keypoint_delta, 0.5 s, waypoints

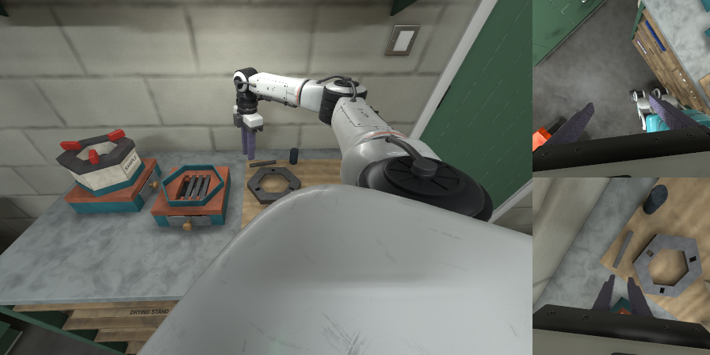R -66 436 631, -3 100 -1, 51 0 -86, 30. L -391 92 -228, 0 100 0, 47 0 88, 128. Base. Head -62 41. Camera 1347, 0 66 75, 100 0 0

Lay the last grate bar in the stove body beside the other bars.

R548530535522500511495500500 L500500500 B500500500
